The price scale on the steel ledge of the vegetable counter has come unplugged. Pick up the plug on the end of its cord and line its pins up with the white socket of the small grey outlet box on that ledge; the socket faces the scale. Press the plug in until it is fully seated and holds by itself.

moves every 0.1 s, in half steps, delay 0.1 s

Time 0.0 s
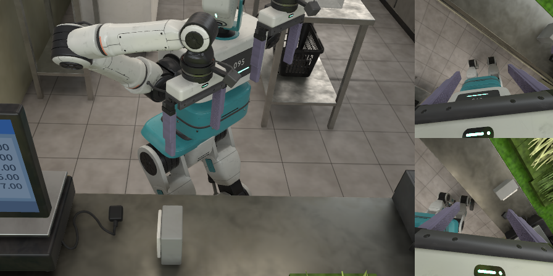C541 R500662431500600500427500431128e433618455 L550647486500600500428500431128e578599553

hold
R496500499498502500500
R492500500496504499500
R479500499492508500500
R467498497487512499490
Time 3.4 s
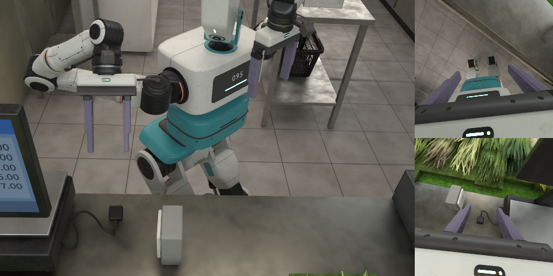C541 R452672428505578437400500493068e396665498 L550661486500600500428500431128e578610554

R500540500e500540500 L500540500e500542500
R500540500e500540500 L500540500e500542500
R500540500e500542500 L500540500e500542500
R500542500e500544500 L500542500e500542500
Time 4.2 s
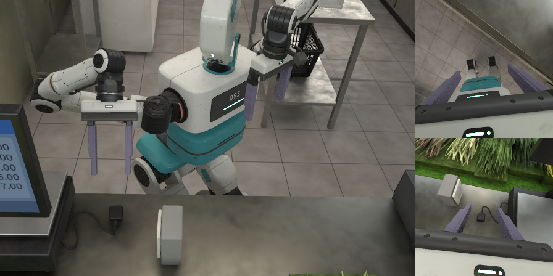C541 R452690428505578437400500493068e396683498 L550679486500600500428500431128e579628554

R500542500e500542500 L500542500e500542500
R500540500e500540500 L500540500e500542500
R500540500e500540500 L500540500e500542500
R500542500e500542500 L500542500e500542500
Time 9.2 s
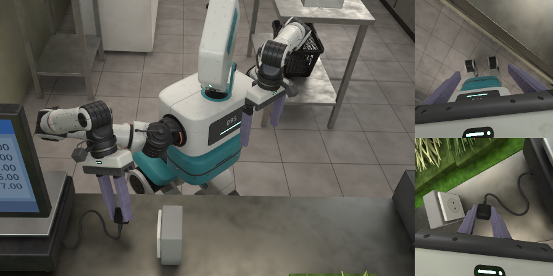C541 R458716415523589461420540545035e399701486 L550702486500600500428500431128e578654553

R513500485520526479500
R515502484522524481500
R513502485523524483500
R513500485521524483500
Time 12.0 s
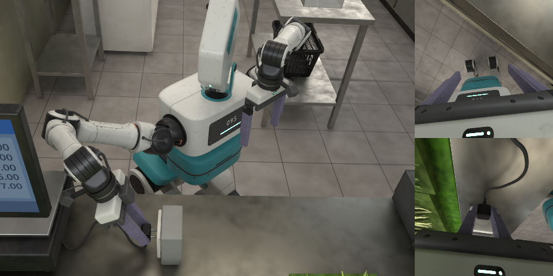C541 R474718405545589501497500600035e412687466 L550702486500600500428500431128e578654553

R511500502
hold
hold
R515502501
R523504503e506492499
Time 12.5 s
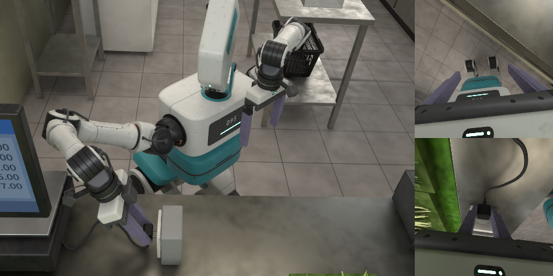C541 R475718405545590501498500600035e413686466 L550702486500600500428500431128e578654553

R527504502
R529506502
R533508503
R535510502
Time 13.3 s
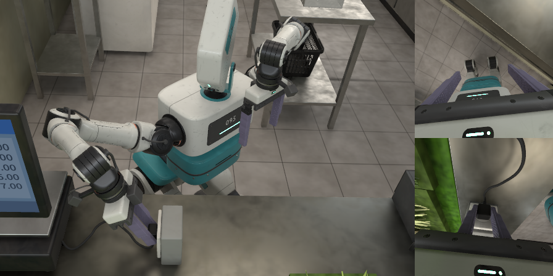C541 R478718405545590501499500600035e414684466 L549702486500600500428500431128e578654553

R504500501498498502500
R496498501
R494496501
hold
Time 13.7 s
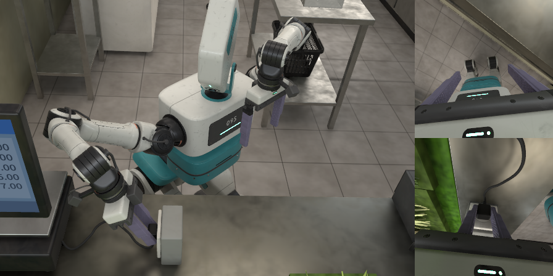C541 R478718405545590501499500600035e414685466 L550702486500600500428500431128e578654553

hold
R494498501499498504525
hold
hold
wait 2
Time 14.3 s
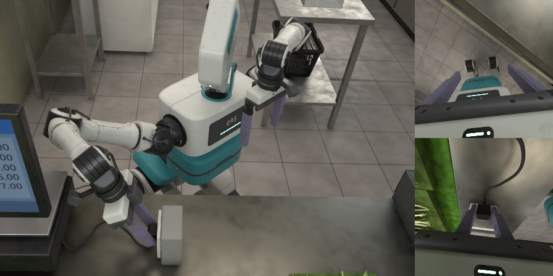C541 R478718405544590501498500600052e414685466 L550702486500600500428500431128e578654553

hold
R498496500
R496486501
R495470503500500500540
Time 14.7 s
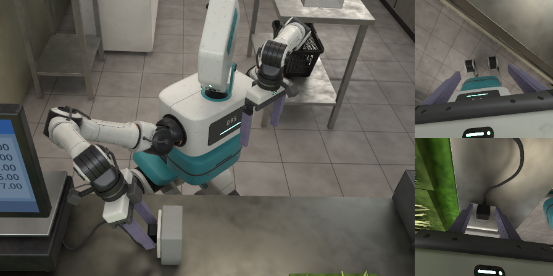C541 R477717405543590501498500600060e414684466 L550702486500600500428500431128e578654553

R491452506500500500540
R491438512500500500540
R491430516500500500540
R496434517500500500540
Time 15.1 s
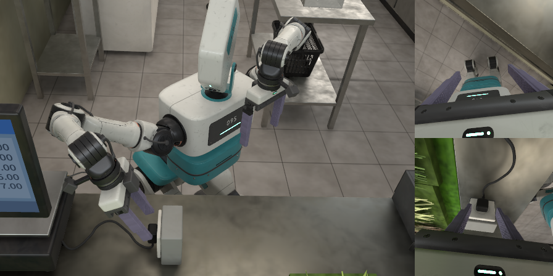C541 R475708407543590501498500600077e417680467 L550702486500600500428500431128e578654553

R498446517500500500530
R499460513
R499476506
R499488504
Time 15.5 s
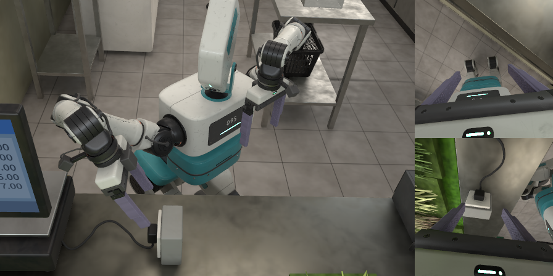C541 R475696410543590501498500600104e421674468 L550702486500600500428500431128e578654553

R498496502
R500498500
hold
hold
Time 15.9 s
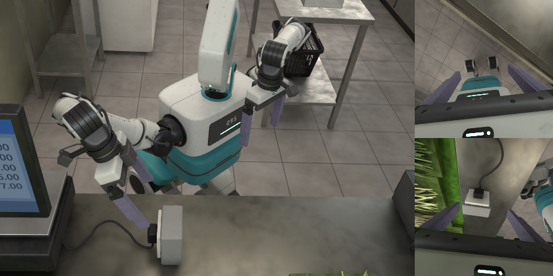C541 R475694411543590501498500600128e421674468 L550702486500600500428500431128e578654553

hold
hold
hold
hold
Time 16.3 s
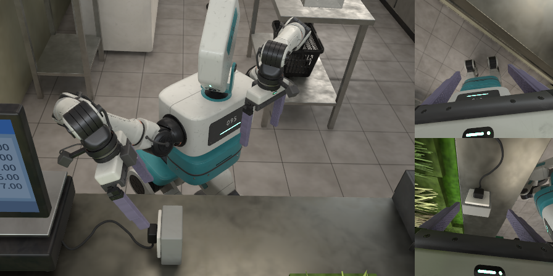C541 R475694411543590501498500600128e421674468 L550702486500600500428500431128e578654553

hold
hold
hold
hold
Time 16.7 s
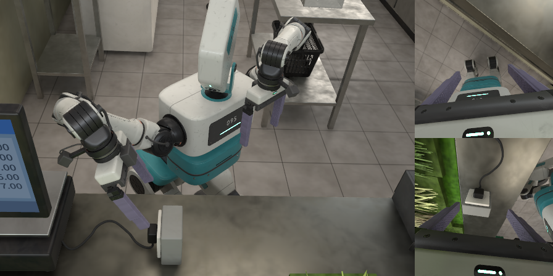C541 R475694411543590501498500600128e421674468 L550702486500600500428500431128e578654553

done
